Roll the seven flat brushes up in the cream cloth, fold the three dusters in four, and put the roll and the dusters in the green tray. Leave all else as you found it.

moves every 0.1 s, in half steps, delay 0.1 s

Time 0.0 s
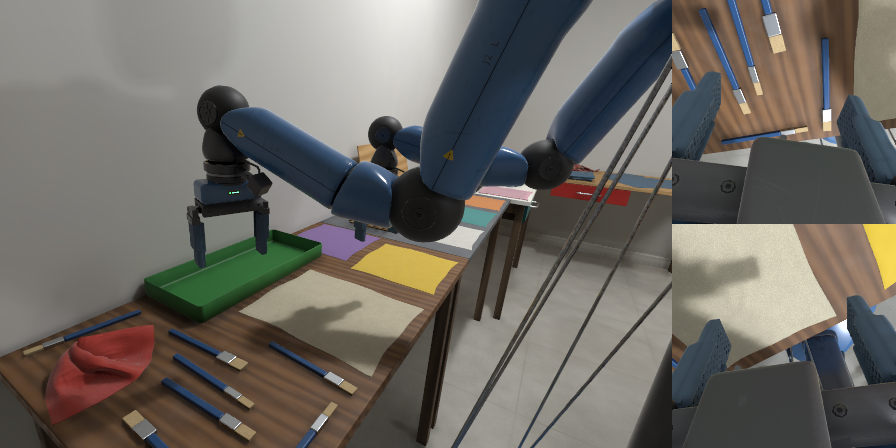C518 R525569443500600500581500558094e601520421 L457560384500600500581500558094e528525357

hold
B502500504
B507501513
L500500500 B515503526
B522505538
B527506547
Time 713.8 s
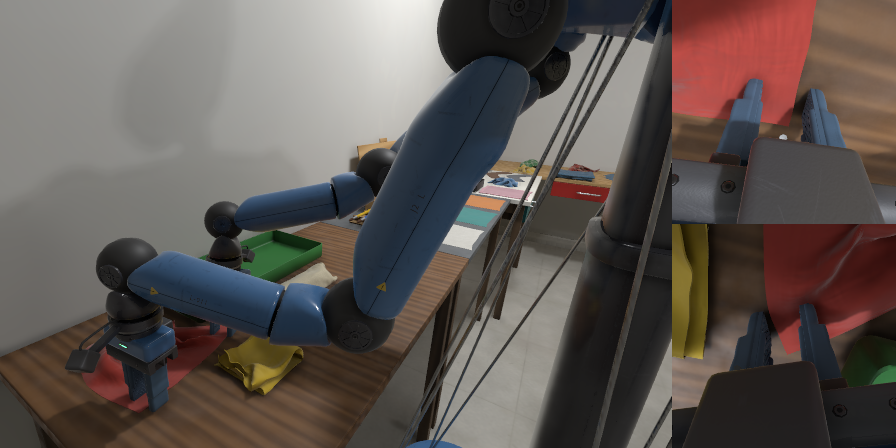C518 R445610402497599486401499512025e521528423 L429610358499600500590500456030e508562349

hold
R504508499500500497492 L500506500500500497490
L500504500500500497490
hold
L502506499
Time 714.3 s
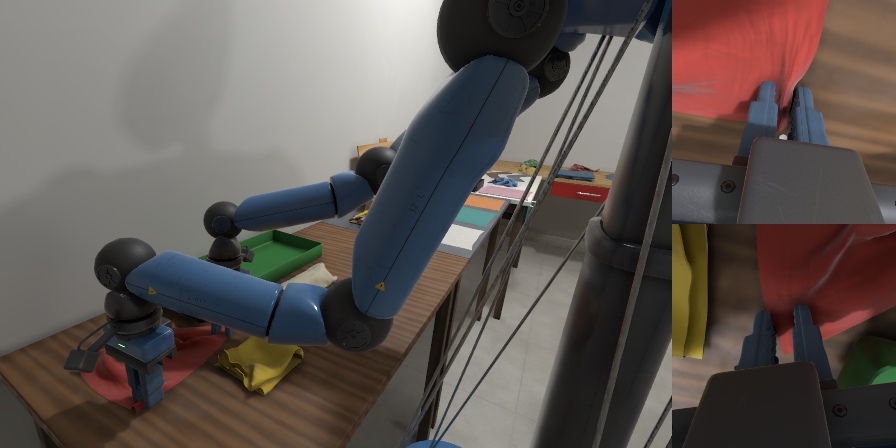C518 R445610402497599487401499512017e521527423 L428610358500600500590500456015e507562349

hold
hold
R504510499
hold
hold
R504508499
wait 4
R504510499
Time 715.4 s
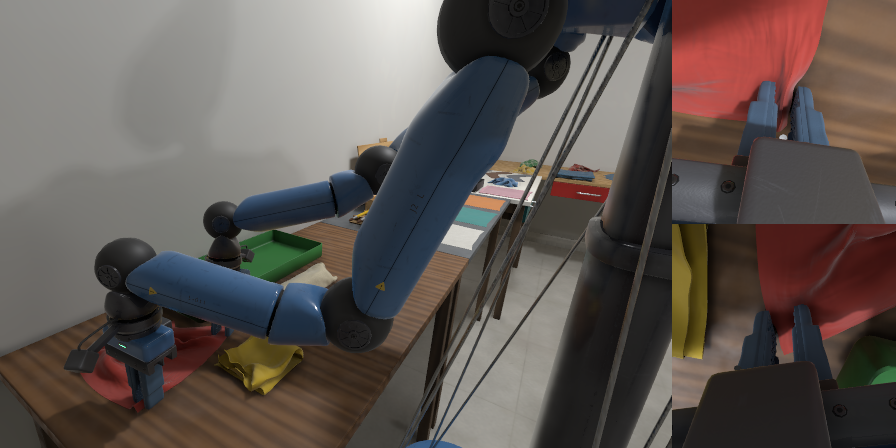C518 R445610402497599487401499512017e520526423 L429610358500600500590500456015e507562349

hold
hold
R504508499
R504508499499500498491 L502506499500500500493
hold
hold
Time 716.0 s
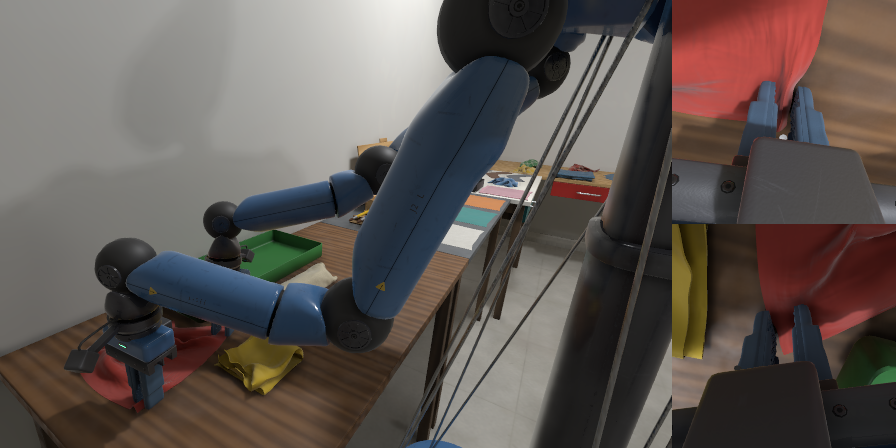C518 R445610402497599487401499512017e521527423 L429610358499600500590501456015e508562349

R504510499
hold
R506508501
R506508501499500498495 L502506499500498497495
L502508499
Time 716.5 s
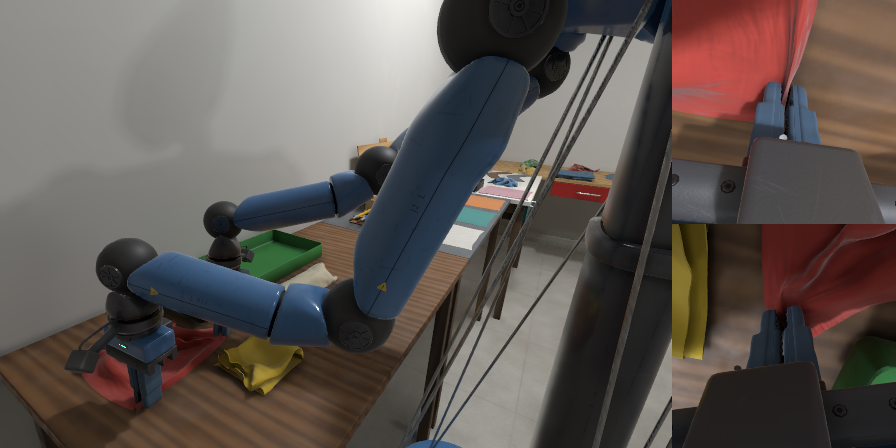C518 R445610402497599486401499512003e521527423 L429610358499600500590501456003e508562349

R504510499 L502508499499500498500
L502506499
hold
R506508501
hold
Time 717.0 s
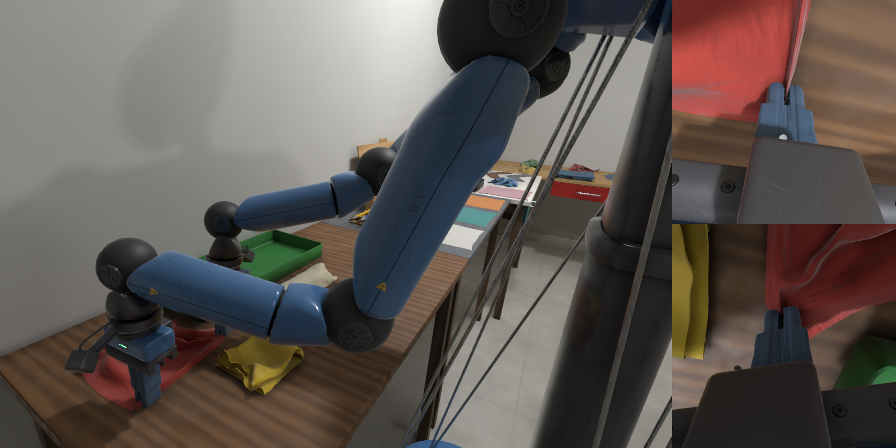C518 R445610402497599486401499512002e521527423 L429610358499600500590501457003e507562349

hold
R503508500500500497500
R503502500e494484499 L502502499e500494500
R503492500e498480501 L502490499e500482500
R503476500e500472500 L500476500e500470500
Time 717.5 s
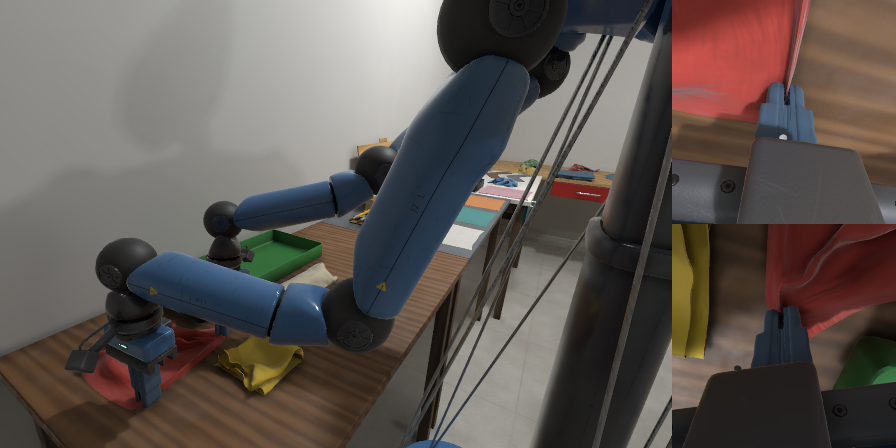C518 R445610402498599486401500512002e521525423 L429610358500600500590500457003e508560349

R503460500e500462500 L500460500e500462500
R503450500e504464502 L503450500e498458501
R503446500e507468502 L503446500e497458500
R500452500e503462500 L500454500e497458500
R500460500e500458500 L499460498e497458500
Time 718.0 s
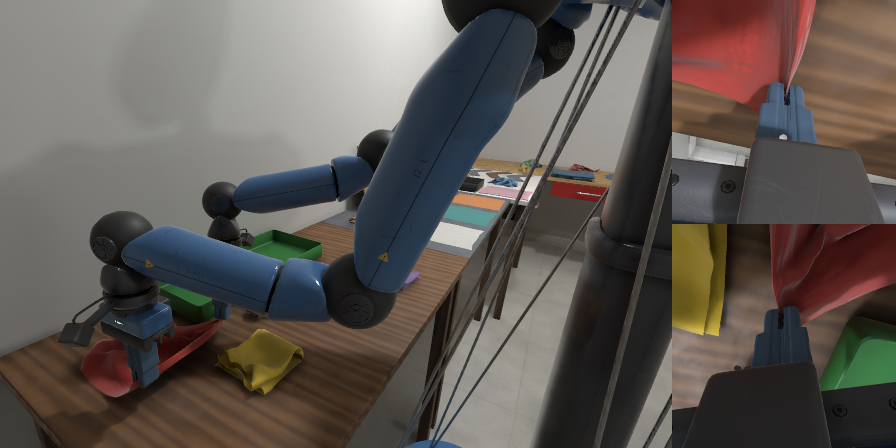C518 R445597402498599486401500512002e522515423 L429598358500600500590500457003e507549349

R500462500e500458500 L500462500e500458500
R500460500e500458500 L500460500e500458500
R502458499e500458500 L500458500e500458500
R502456499e500458500 L500456500e500458500
R500458500e500458500 L500458500e500458500
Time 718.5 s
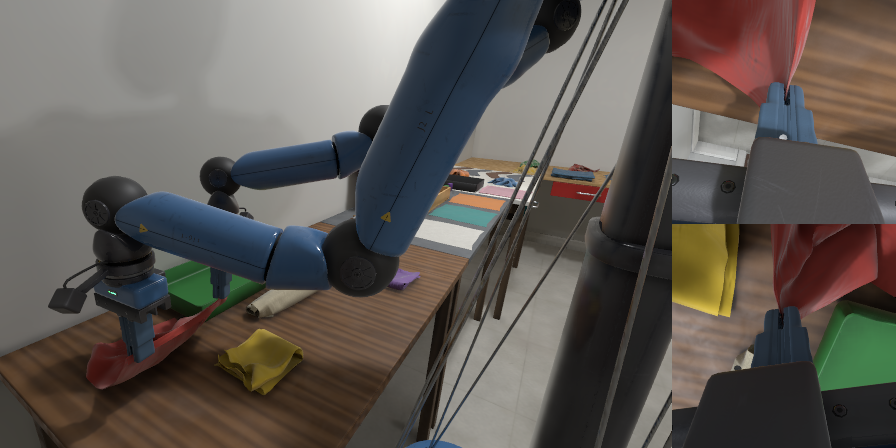C518 R445587402498599486401500512002e522506423 L429588358500600500590500457003e507540349

R501460502e500460500 L500460500e500460500
R501460502e500460500 L500460500e500460500
R500460500e500460500 L500458500e500460500
R500462500e497458500 L503462500e500460500
R502460499e500458500 L503462500e500460500
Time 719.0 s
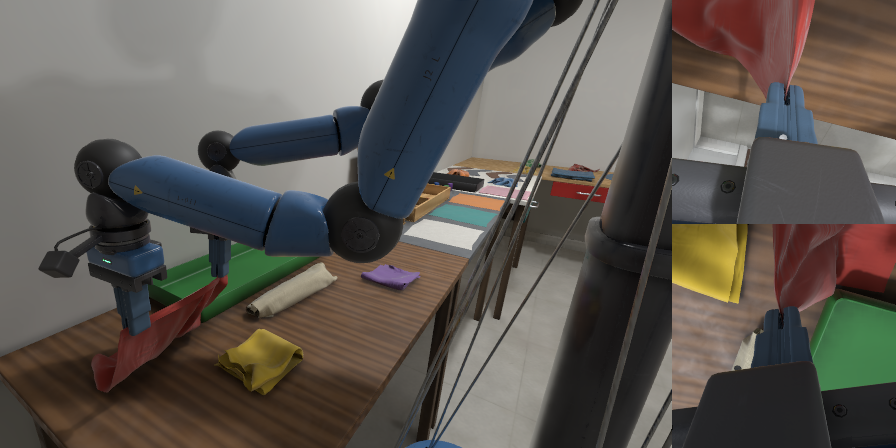C518 R445576402498599486401500512002e522495423 L428576358500600500590500457003e507529349

R502458499e500460500 L500460500e500458500
R500462500e497456500 L500460500e500458500
R500472500e492448499 L500470500e500460500
R500482500e494464499 L500484500e502472499
R500492500
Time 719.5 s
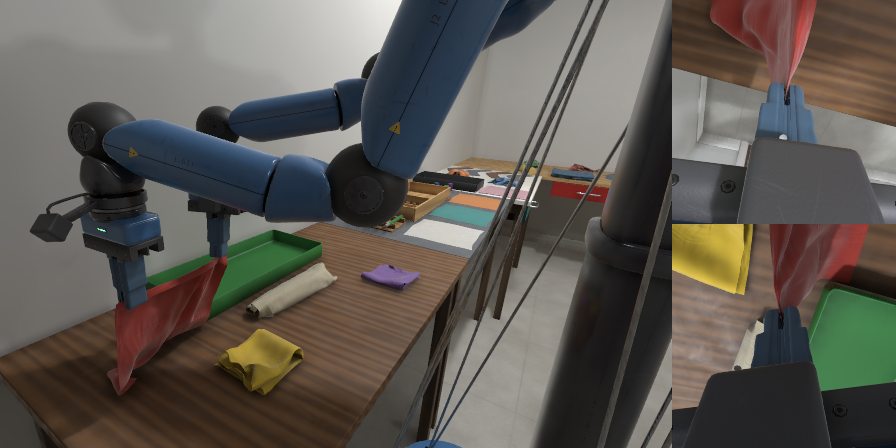C518 R445565402498599486401500512002e521481423 L429566358500600500590500457003e507516349

L502498499
hold
hold
hold
hold
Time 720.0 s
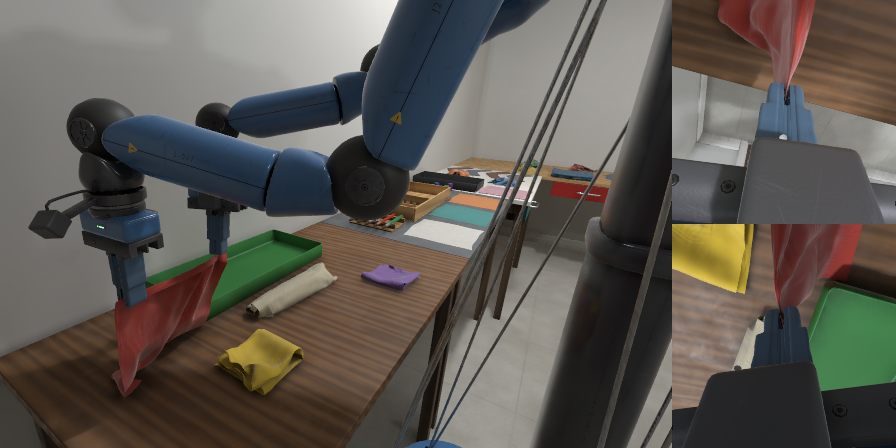C518 R445565402498599486401500512002e521481423 L429566358500600500590500457003e508516349

hold
R500494500502502503500 L498494501501500502500
R501488502505506506500 L500488503504502505500
R503480500506510508500 L500480503506502508500
R504472502506512511500 L500472503506502508500
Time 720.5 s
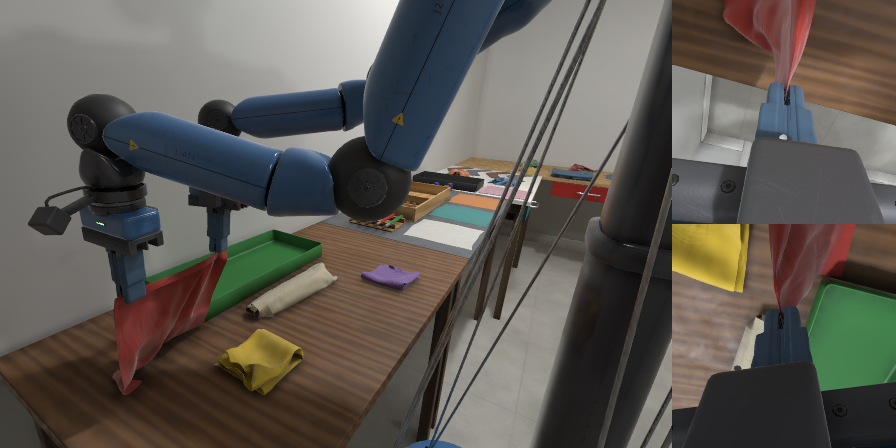C518 R445564402495599489401497515002e524485423 L428564358498600502590503456003e508516349

R504466502507514512500 L501464504504502509500
R507462502508514511500 L499460506506502511500
R507460502510514513500 L499458506507504510500
R508460504510514513500 L499458506507504510500
R511458504507514512500 L500458507506502511500
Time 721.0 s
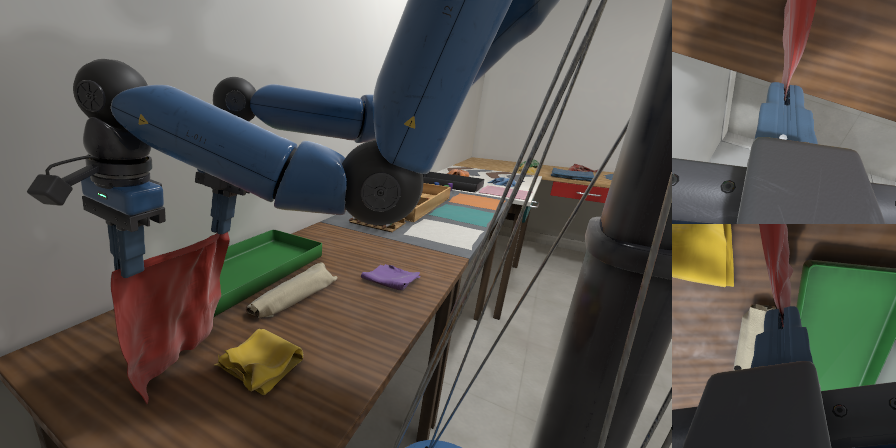C518 R447554402482598498405484527002e534496422 L428554359489599508588514454003e511517348

R511460504507514512500 L502460509506502511500
R511466504508512511500 L502464509507504510500
R512470506508512511500 L502470509506504508500
R516474508508512507500 L506474511503502508500
R520478510506510501500 L511478514502502506500
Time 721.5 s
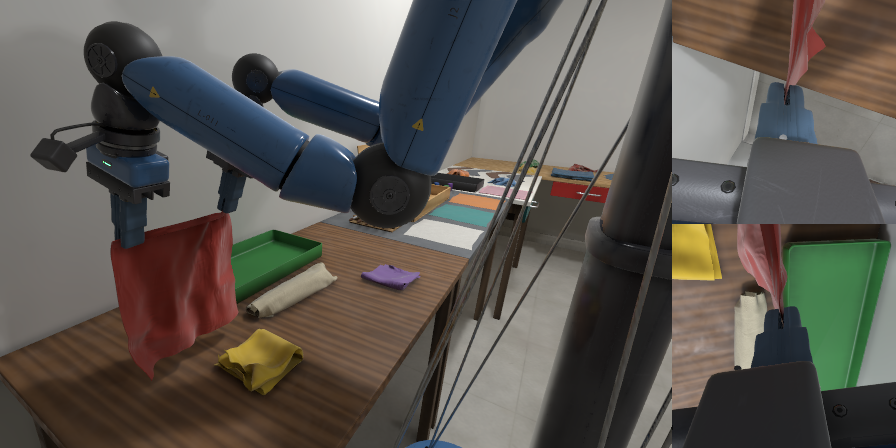C518 R450544404472596507411471536002e541502421 L429544362480597513585524453003e514518347

R524480515504510499500 L516480521502504506500
R530482520506510501500 L522480526502504506500
R535482524504510502500 L527482530504504505500
R536484528504510502500 L528484531504504505500
R536488531506510501500 L531488532502502506500
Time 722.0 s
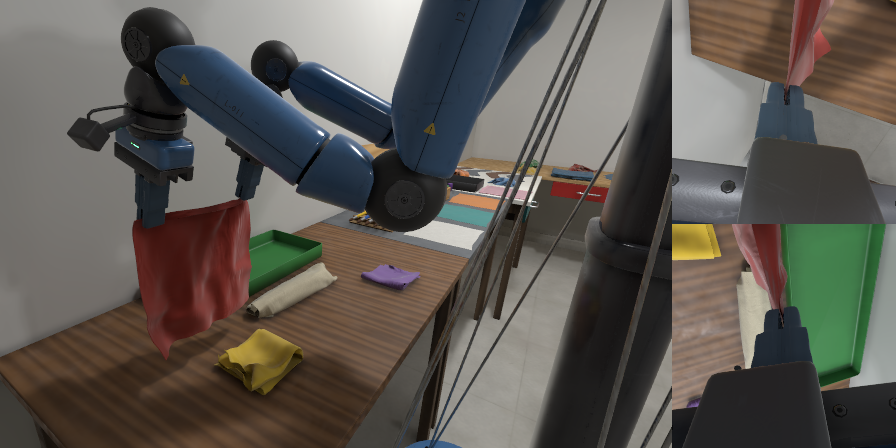C518 R458539409472595514416469543002e547506422 L434539368475596516582530451003e518519348

R537494530504508499500 L530492533502502506500
R536498531 L531496534501502502500
R537500533500502500500 L533500535
R539500536499502498500 L537500537
R543500541499502498500 L541500542
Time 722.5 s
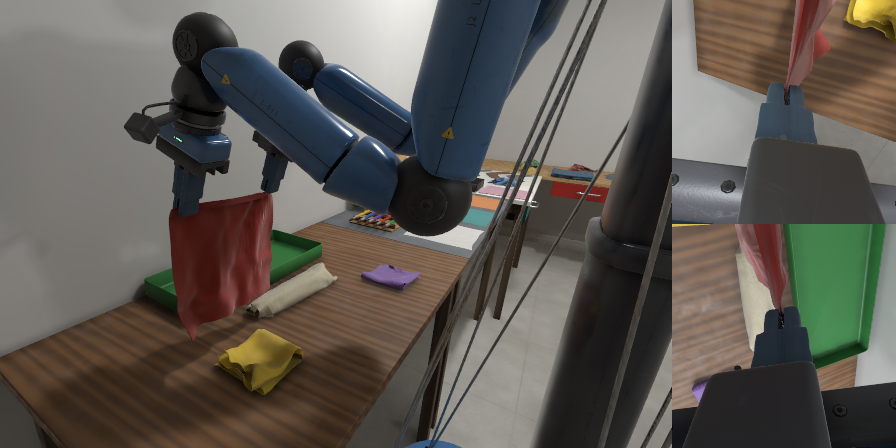C518 R469537419473595517418468547002e557512427 L444537378473595517581532450003e527520348

R546500545499502498500 L545500547499502498500
R547500547 L546500548
R549500549500502500500 L547500550
R550502550 L547502550
R550502550499502498500 L547500553
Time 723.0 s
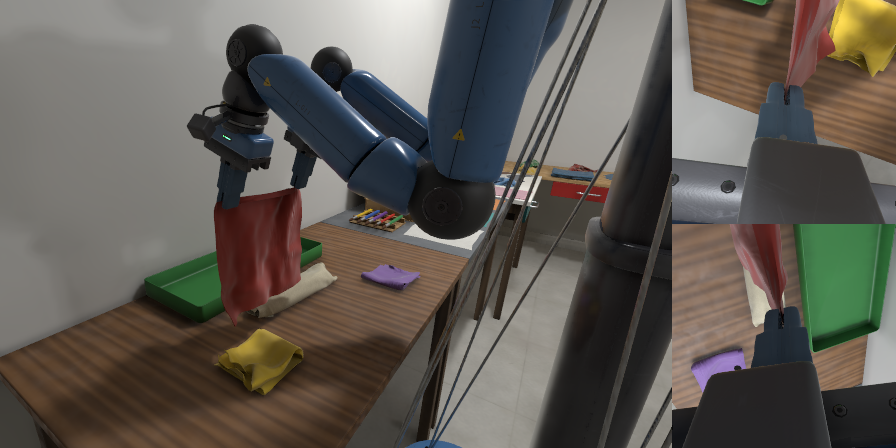C518 R482538432474595517418469548002e569517432 L457538392474595516580531449003e533521347

R548502551 L548500551500502497500
R545500551500502500500 L547500550
R546500548500502500500 L546500548
R545502547 L543502545500500500500
R541502545499502498500 L539502543
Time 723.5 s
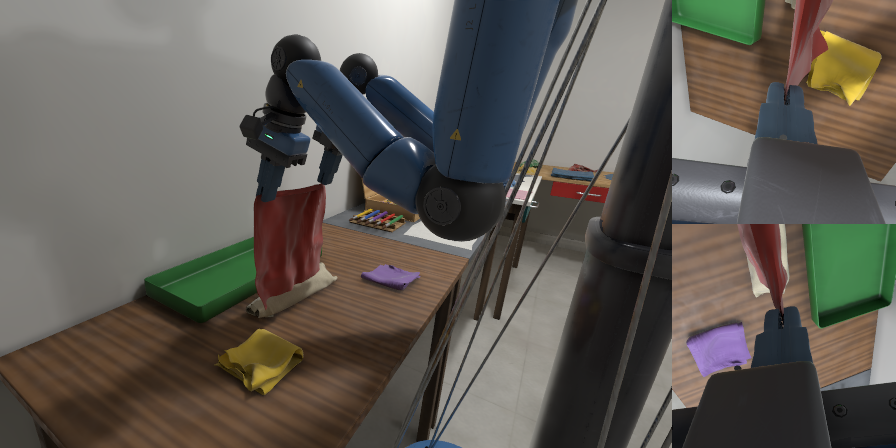C518 R495538445474595516419470550002e581520436 L470538405475595516580530449003e535521347

R536500538 L536500538
R532500533 L531500534
R527500530502502499500 L527500530499502498500
R521500524 L522500523
R513500518500502500500 L516500515
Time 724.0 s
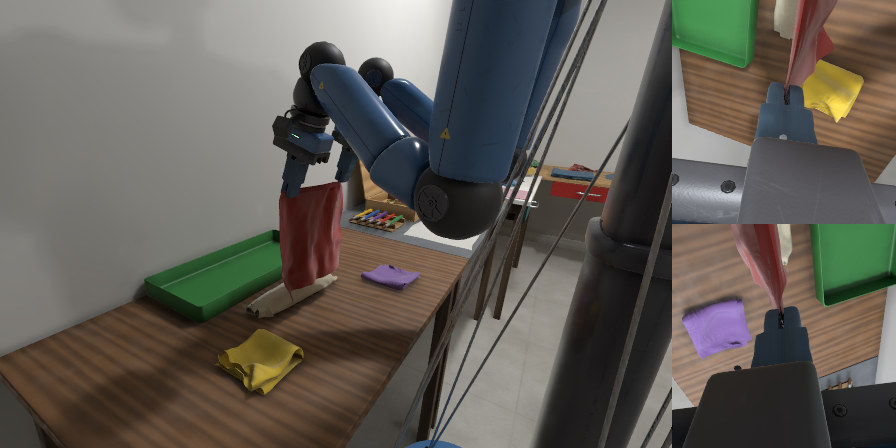C518 R504538454475596516419471551002e588521437 L478538414475596516580529448003e534521349

R510500510 L509500508
R505500504 L504500505
hold
hold
hold
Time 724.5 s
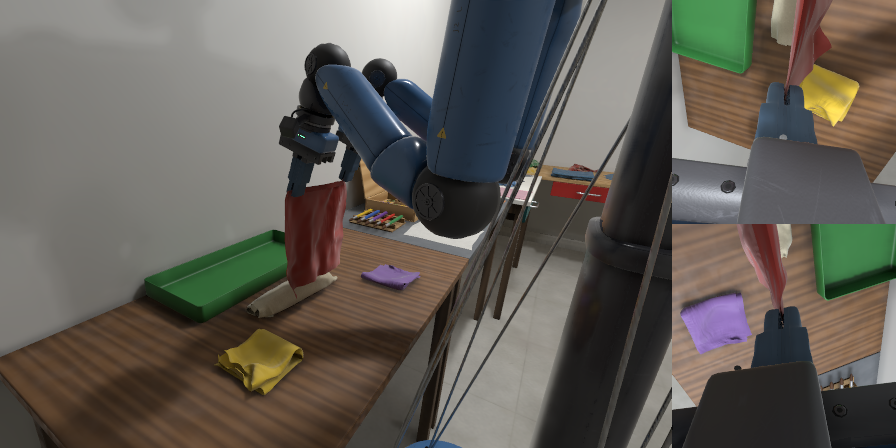C518 R505538455475596516419471551002e589521437 L479538416475596516580529448003e534521349

hold
hold
hold
hold
hold
hold
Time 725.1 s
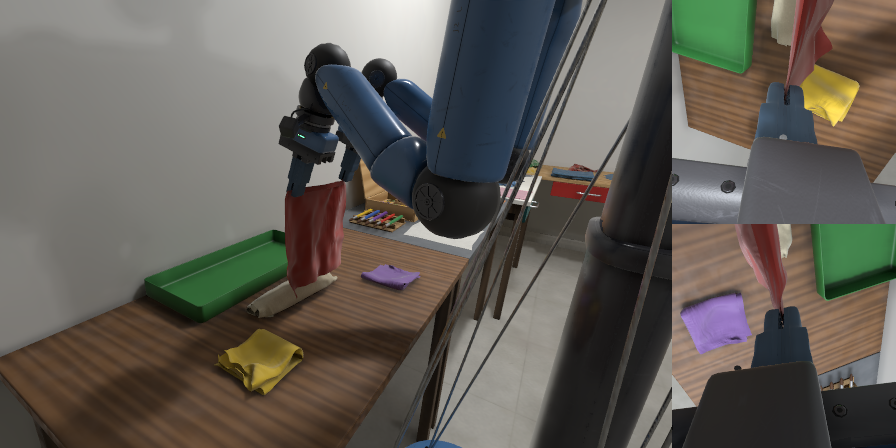C518 R505538455475596516419471551002e589521437 L479538416475596516580529448003e534521349

hold
hold
hold
hold
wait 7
R498506501499500498500 L499506498
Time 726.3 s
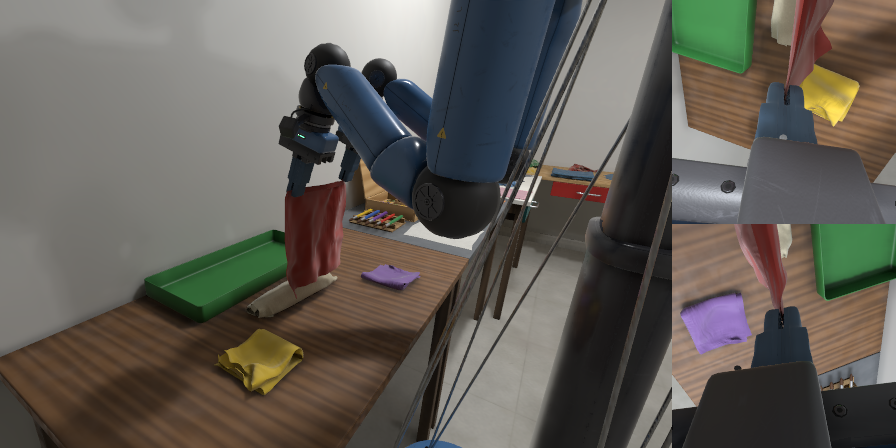C518 R505538455475596516419471551002e589521437 L479538416475596516580529448003e534521349

R497514502 L494512499499500498500
R494522502499502498500 L493520500499500496500
R491526502498502497500 L491528502
R492530503 L493532500499500498500
R497530502498500497500 L496530498498500497500
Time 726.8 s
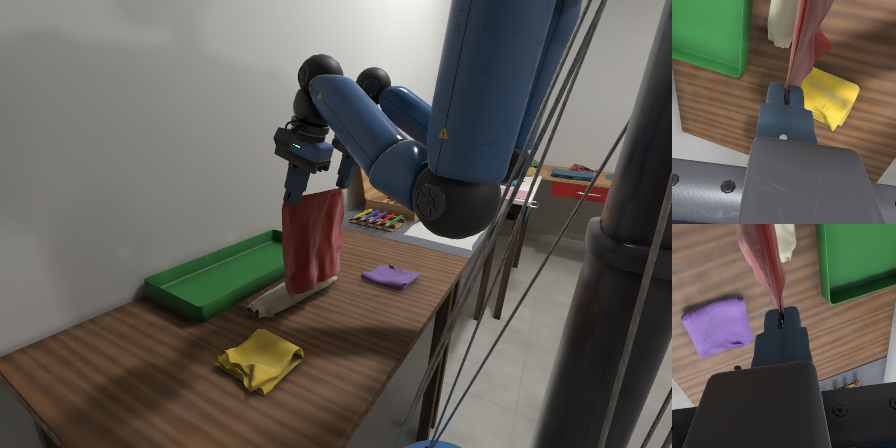C518 R503545456478596514419473552002e589521437 L478545416478596515581527448003e534521348

R502530499 L500528497498500497500
R505528496499500496500 L505528496498500497500
R509524496499500496500 L506526495498500497500
R511522494498500497500 L510522493498500497500
R516518491496500495500 L516516491498500497500
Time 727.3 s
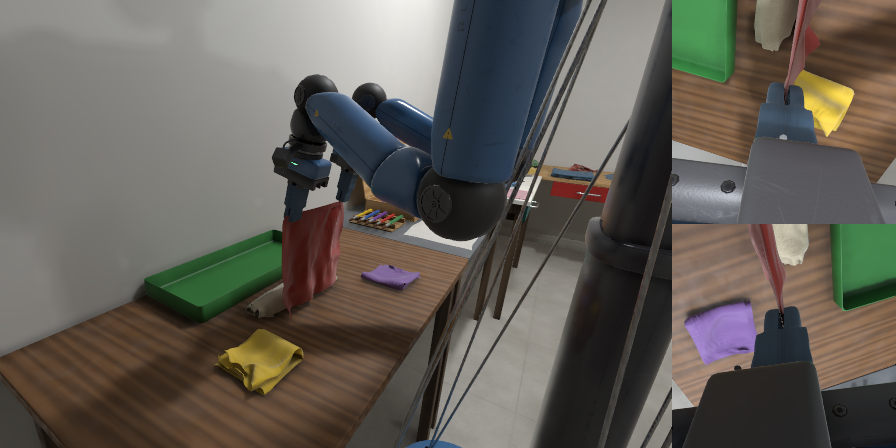C518 R505552455481597512418477553002e591521437 L479552415481597513582523447003e535521347

R520512487496500495500 L520512487496500495500
R525510484496500495500 L525510484495500494500
R528508481495502494500 L528508481495500494500
R531506482497502492500 L530506480496500495500
R530508483497500492500 L530508480496500495500
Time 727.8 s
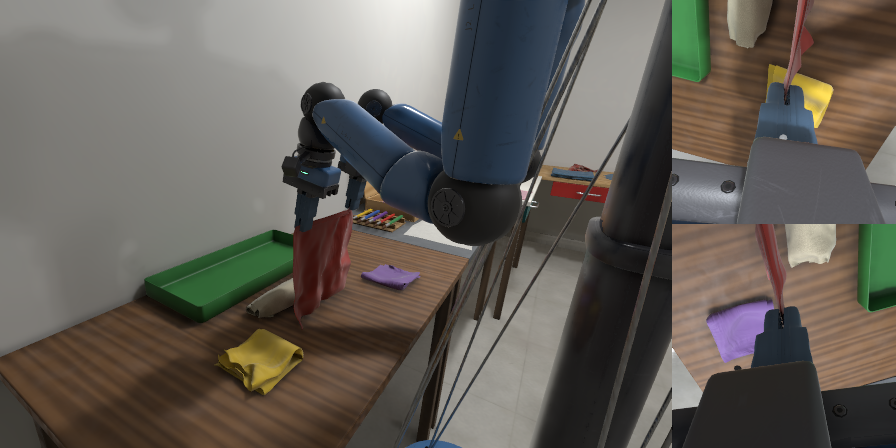C518 R511555451486599509417484554002e595521436 L486555410486599509583517447003e538521343

R530510483496500495500 L530508483495500494500
R530510483496500495500 L528510481497500492500
R527512482495500494500 L527514482497500492500
R525516484497500492500 L525518484496500495500
R526524485498500494500 L525522484496500495500
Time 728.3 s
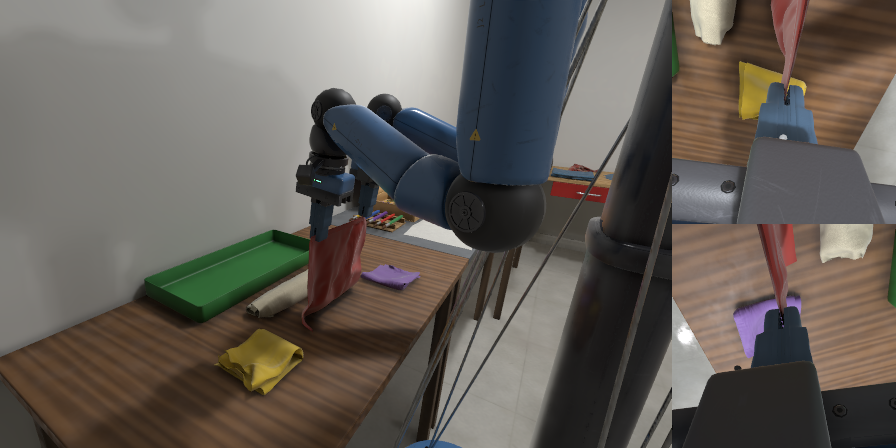C518 R518558446491599505417489554002e600521436 L493558406491599506584511447003e541520339

R525526484496500495500 L525524484496500495500
R525526484496500495500 L527526482496500495500
R526528485496500495500 L525528484496500495500
R525528484496500495500 L525528484495500494500
R527528482497500492500 L527526482497500492500
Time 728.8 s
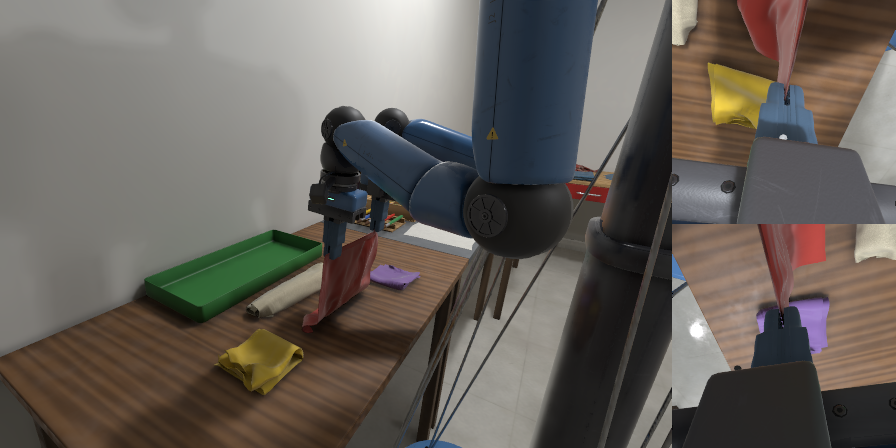C518 R525565442496600503416495554002e606520435 L500565401496600503584505446003e544520333

R526526485497500492500 L525526484497500492500
R526526485495500494500 L525528484495500494500
R525528484495500494500 L525528484495500494500
R525528484495500494500 L525528484495500494500
R525528486495500494500 L525528484495500494500
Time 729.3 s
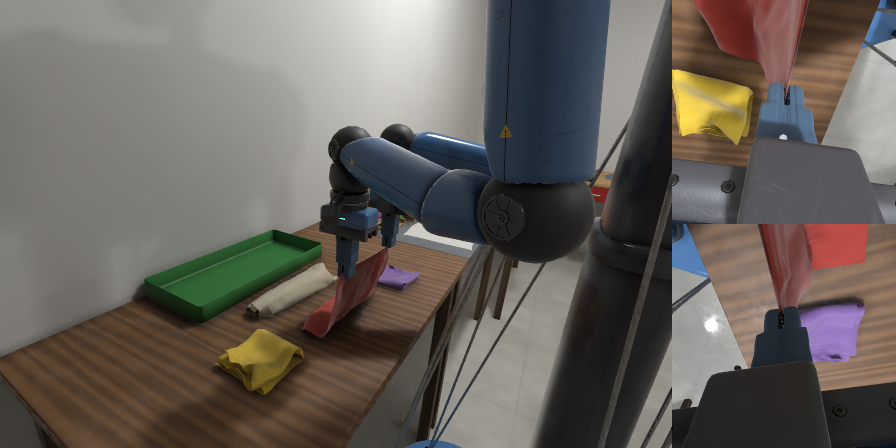C518 R532573437502600499416502554002e611519436 L507573397502600499584498446003e546519329

R525528486495500494500 L524528485496500495500
R524528485498500494500 L522528486498500494500
R522528486498500494500 L522528486498500494500
R517522490496500495500 L518522487496500495500
R512514493496500495500 L511514492496500495500
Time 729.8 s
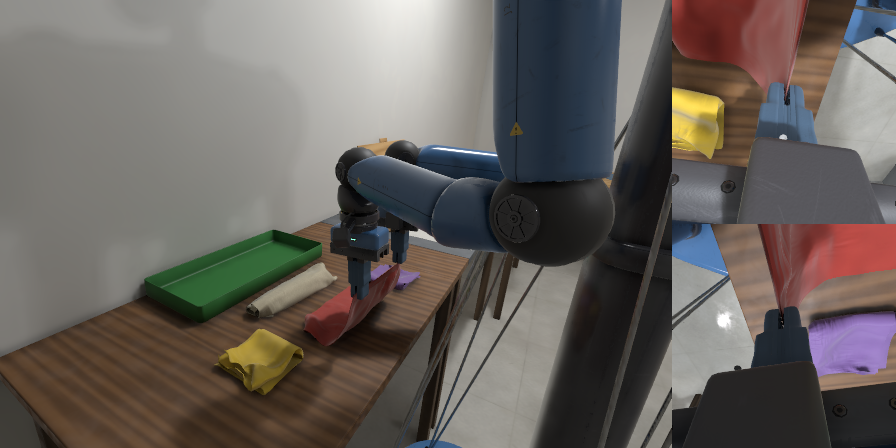C518 R539581433508600495416509554002e614519436 L513581392508600495584491447003e547518325

R508506497 L505506496
hold
R500500500
hold
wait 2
R495502504499500498500 L495500504499500498500
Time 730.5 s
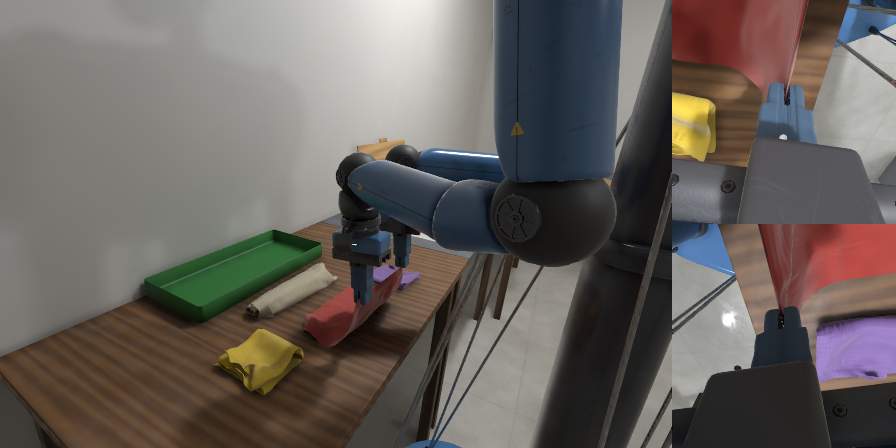C518 R540582432509599494416511554002e614519436 L514582392509599495584490447003e548518325

R488504507498500497500 L489502506498500497500
R480506510498500494500 L482506509496500495500
R472508513498500494500 L474510512495500494500
R471510514497500492500 L471510514495500494500
R471510514495500494500 L472510513496500495500
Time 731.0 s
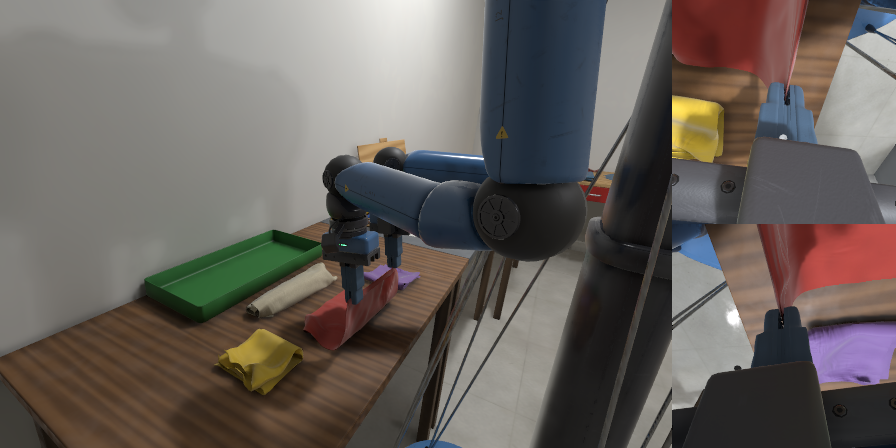C518 R535584435513599492417515554002e608520436 L509584394513599492583485447003e545519331

R474508515496500495500 L474510512496500495500
R475510514496500495500 L477510512495500494500
R475512514498500494500 L475510514495500494500
R475512514497500492500 L475512514495500494500
R474512512495500494500 L474512512495500494500
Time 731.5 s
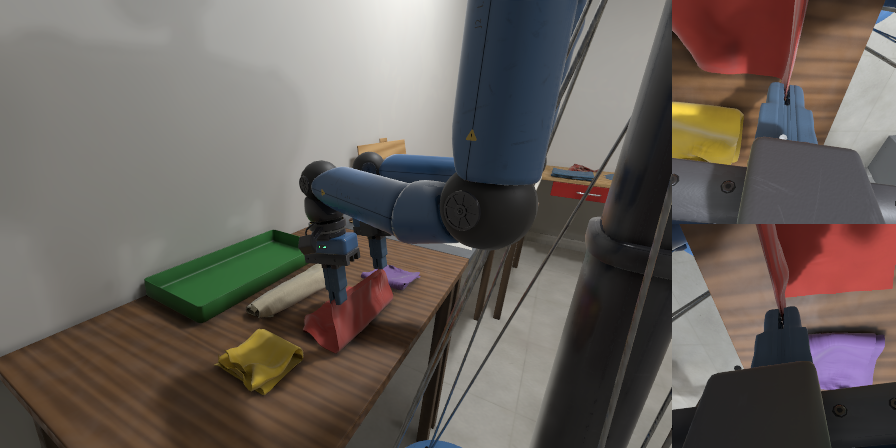C518 R527588439519597488418523553002e594521436 L502587399519597488582477448003e539521343

R474514512495500494500 L474514512495500494500
R477516512497500492500 L477516512495500494500
R477518512497500492500 L477518512495500494500
R477520512495500494500 L476522511497500492500
R477522512495500494500 L476524511497500492500
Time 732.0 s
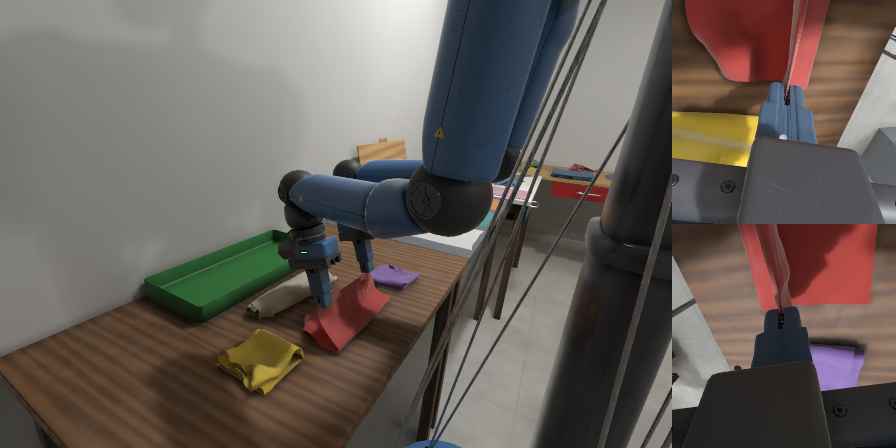C518 R520593443526595483420531552002e582520438 L495593402526595484580469449003e531520352

R477524510495500494500 L478524511495500494500
R482524509497500492500 L480522510495502494500
R484524509497500492500 L483522508495500494500
R486524508495500494500 L486524508495500494500
R488524507495500494500 L488524507495500494500
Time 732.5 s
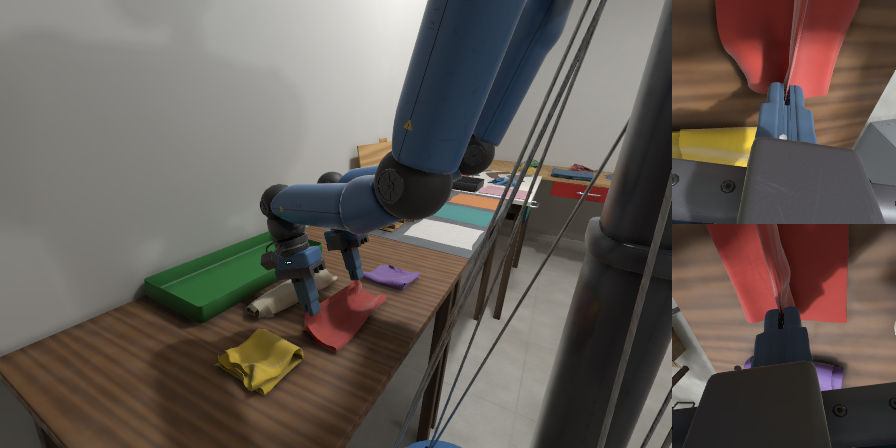C518 R515599445532592479423539550002e569517442 L490599405532592479578462450003e522518361

R488522507495500494500 L488522507495500494500
R489522506497500492500 L489522506495500494500
R491520504498500494500 L492520506498500494500
R492518503498500497500 L494518505499500496500
R495516504 L494518502499500498500
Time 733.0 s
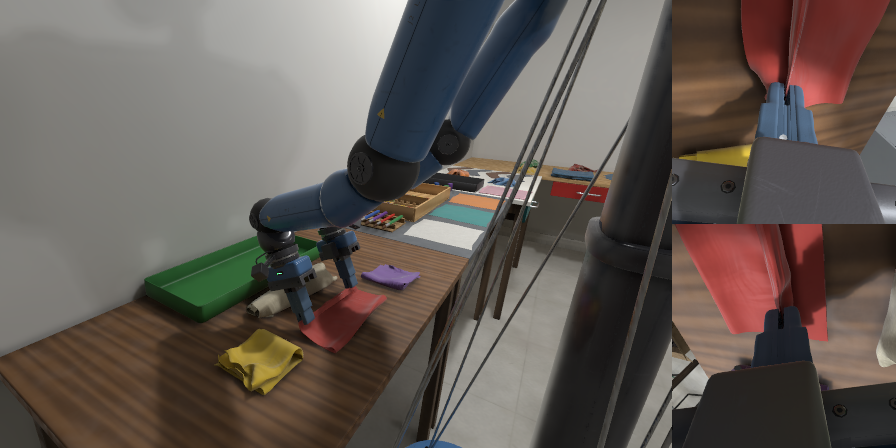C518 R512605446537590476425544549002e559513444 L487605406537590477576456452003e515515368

R497514502499500498500 L497514500
R498510501 L498508501499500498500
hold
hold
L502500499
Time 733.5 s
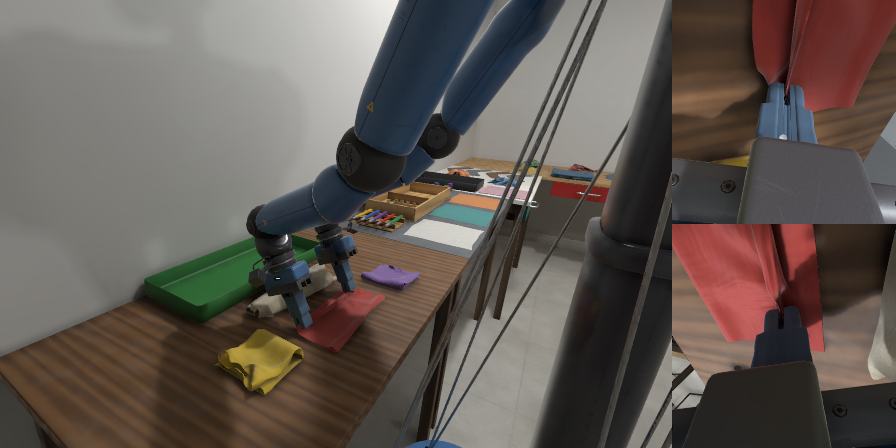C518 R512608447538589475425545549002e554510446 L486608407538589476575455452003e511513372

hold
R500500500500500500510 L500500500500500500510
R500500500501500502507 L500500500501500502506
R498498501502500503514 L498498501502500503513
R498498501504500505500 L498496501502500506500
R498498501505500506500 L498496501503500508500
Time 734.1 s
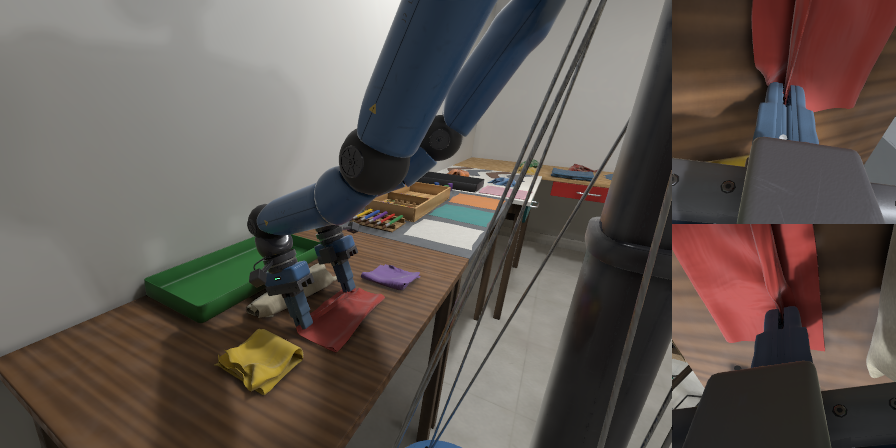C518 R511608447537590476425543549007e555511446 L486608407537590477576457452007e512514371

R497498502506498511500 L497500502507500510500
R494500505509498516500 L492502503511500514500
R492502506512500519500 L491502504512500519500
R489502506512500519500 L489502508512500519500
R488502507512500519500 L487502510512500519500
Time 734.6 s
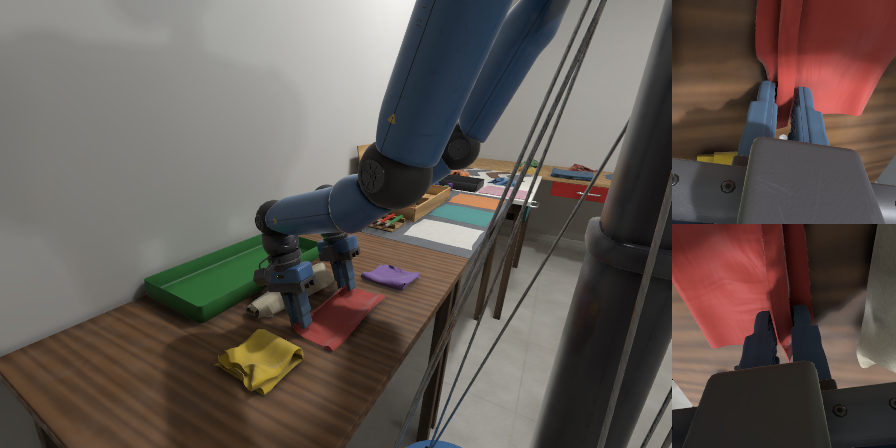C518 R509608448523596485419527552016e566516442 L484608408523596486581473448016e520517363

R488502507512500519500 L486502508512500519500
R489502508510500517500 L484502509510500517500
R487500510508500514500 L483500510509500516500
R486500508510502513500 L484498509510500513500
R489498506510502513500 L486496508508500511500
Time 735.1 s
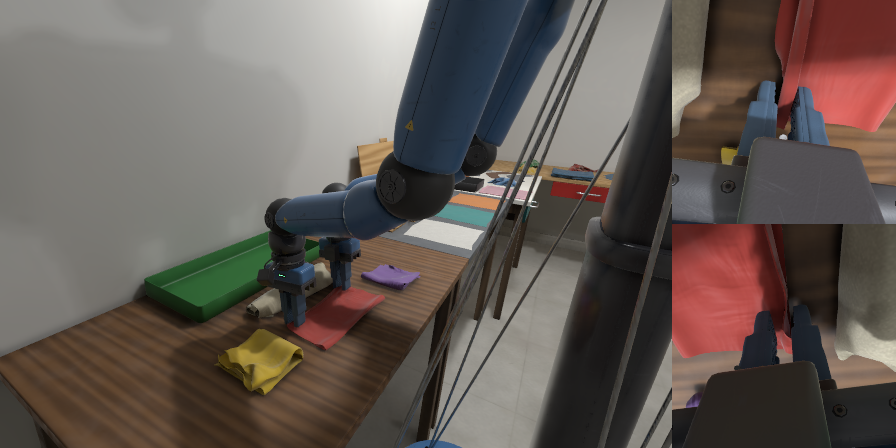C518 R506608451509599494416511554016e572518440 L480608411509599494584490447016e524519359

R494488502506506508500 L491490504506500511500
R500476500504512505500 L496478498503500508500
R503464498504514505500 L495466494504500505500
R504456495502514503500 L493458490502500503500
R502456493502514503500 L490456487502500503500
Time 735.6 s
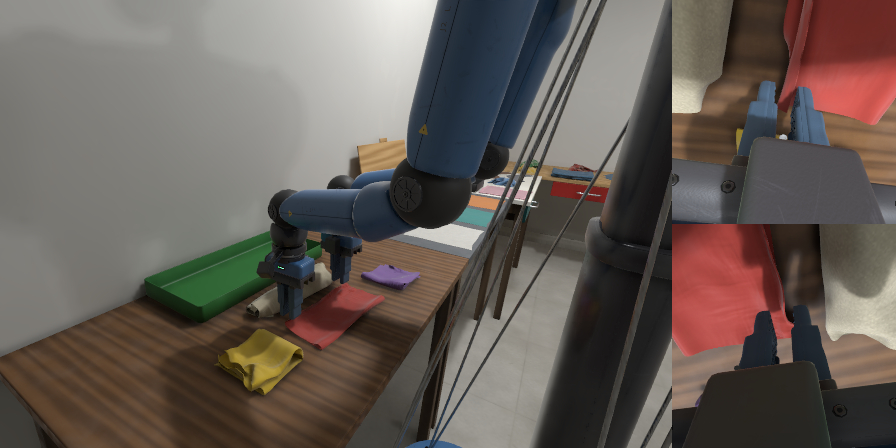C518 R506601451502600499422502563016e580520439 L478601410501600499584499446016e529520354

R501462492502516503503 L490458483501500502503
R504470489501522502500 L485466474
R505476486500528500506 L479472461500500500505
R507482480500530500500 L471474444
R508482474500532500504 L463474427
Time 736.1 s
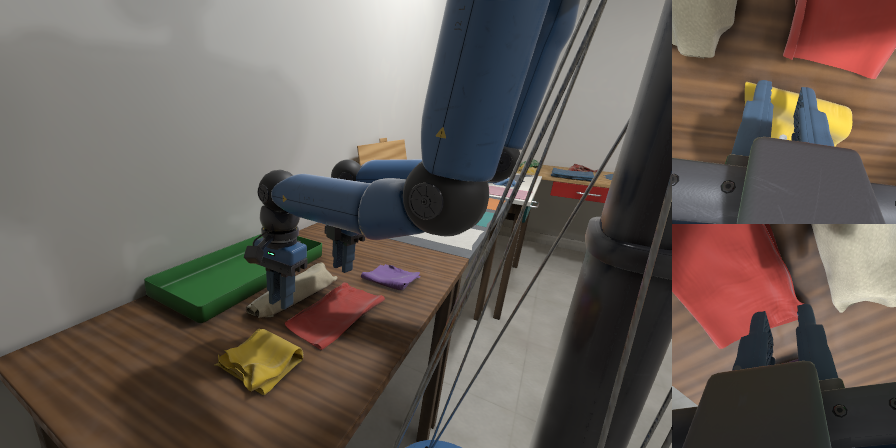C518 R506593448500600500436500577022e584520438 L473592403500600501584500446021e531521350

R510482470500534500500 L458476414
R510484467500534500503 L453476407498500501505
R510486467500534500500 L454480405
R509486468498534501503 L455482409
R508488471497532500500 L459484418
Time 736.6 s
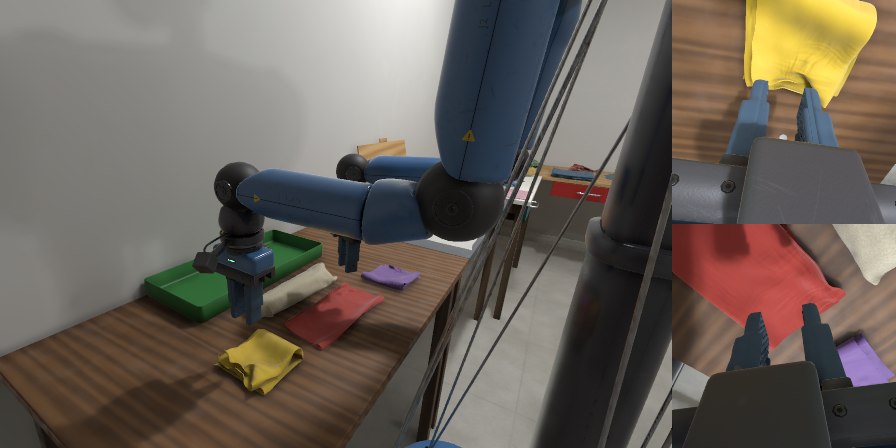C518 R509589439500600500463500593032e588521436 L461586378500600501584500446026e534521347

R508492477499530498504 L463486427500500500504
R505494484500526500500 L473490448
R504496489500520500500 L482494466
R502498493500512500500 L492498483
hold
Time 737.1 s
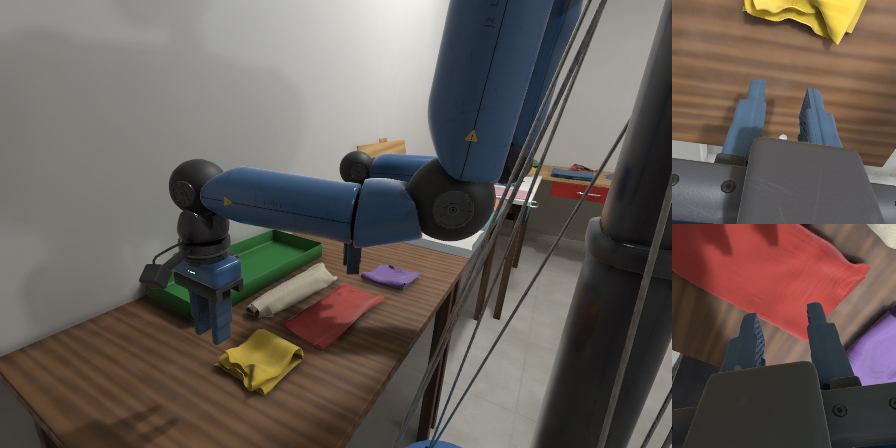C518 R511587434500600500487500599036e590521436 L454583364501600501584500446030e532521347

hold
hold
R496502495500506500500
R492504489500512500500
R484506479500516500500
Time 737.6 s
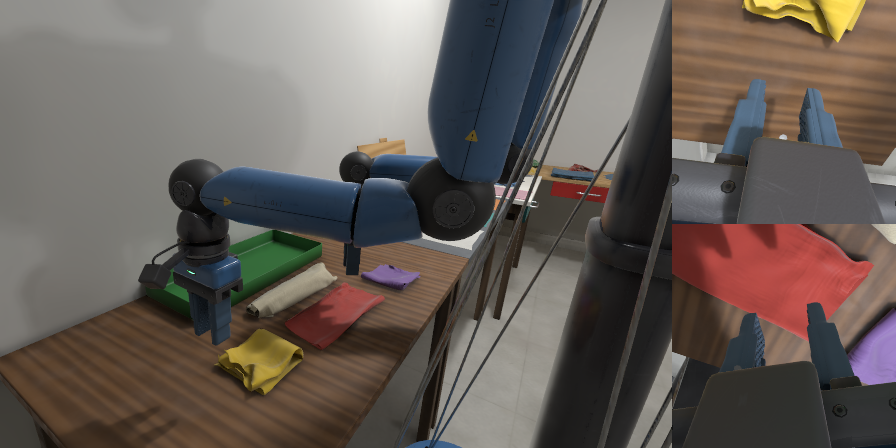C518 R510587433500600500491500600036e590521436 L454583363500600501584500446030e532521347

R477508470502518499500
R471510462502520499500
R465512456500522500500
R464514452500522500500
R463516447500522500500
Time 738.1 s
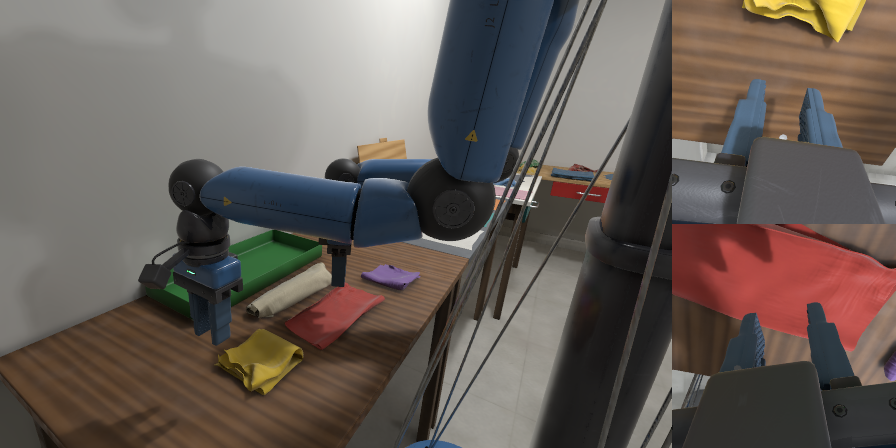C518 R502590424501600501510499600036e582520434 L454583363500600501584500446030e532521347

R461516447501524502500 L500498500
R462514449503524500500
R463514450502524499500
R465514453500522500500
R472512459500520500500
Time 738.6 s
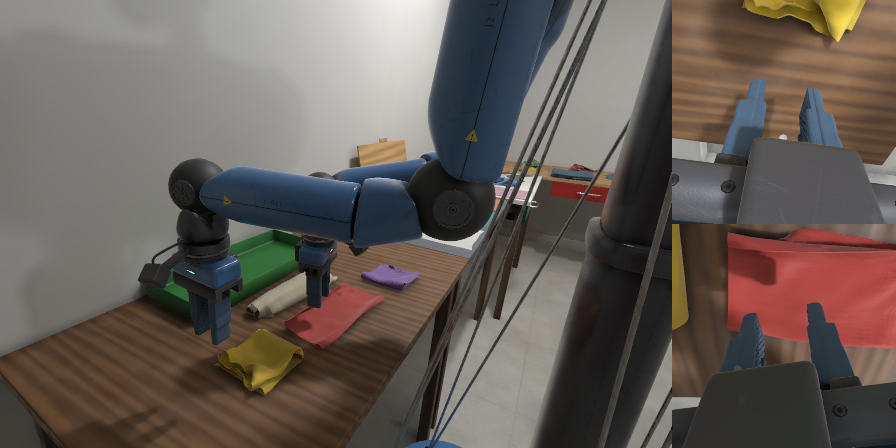C518 R492595409502600503532497595036e567516429 L454583363500600501584500446030e532521347

R477508465500518500500 L500500500
R483504478500516500500
R489502486500514500500
R495502494
R499500498498502501500
